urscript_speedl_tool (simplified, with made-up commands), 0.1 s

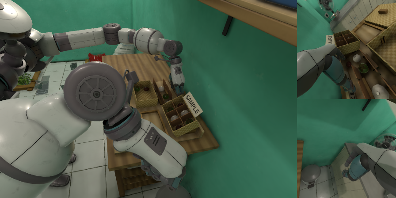R 42 375 156, 0 100 0, 89 0 -46, 4, tips 21 40 153, 24 76 154, 9 54 93. L 196 582 709, 16 99 4, -23 0 97, 75, tips 21 7 154, 21 -123 155, 8 -54 93. Base. Camera 649, 4 67 74, 100 -6 0

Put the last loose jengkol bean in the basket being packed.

right: speedl(in_tool([0.000, 0.000, 0.000, 0.00, 0.00, 0.00]), a=5)
right: rq_move(246)
right: set_thumb([0.000, 0.000, 0.000])
right: set_index([0.000, 0.000, 0.000])
right: set_middle([0.000, 0.000, 0.000])
left: speedl(in_tool([0.006, -0.026, 0.055, 0.00, 0.00, 0.00]), a=5)
left: rq_move(95)
left: set_thumb([0.000, 0.000, 0.000])
left: set_index([0.000, 0.000, 0.000])
left: set_middle([0.000, 0.000, 0.000])
set_base([0.000, 0.000, 0.00])
